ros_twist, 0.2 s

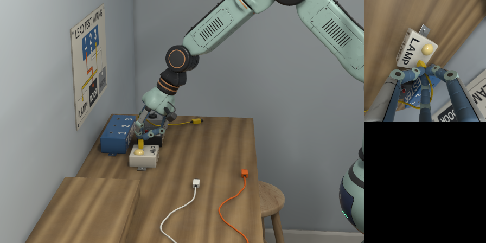R 616 -81 928, 46 0 -89, 89 0 46, 4, tips 0 -10 145, 7 4 145, -10 6 146. Base. Camera 384 1512 1557, 7 -94 -34, -100 -7 0

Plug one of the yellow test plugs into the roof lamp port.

twist: {linear: {x: -0.036, y: 0.002, z: 0.088}, angular: {x: -0.02, y: 0.02, z: 0.00}}
gripper: {position: 0.031}
thumb: {thumb_x: 0.000, thumb_y: -0.047, thumb_z: 0.004}
index: {index_x: 0.047, index_y: 0.027, index_z: 0.006}
middle: {middle_x: -0.045, middle_y: 0.026, middle_z: 0.006}
cmd_vel: {linear: {x: 0.000, y: 0.000}, angular: {z: 0.00}}
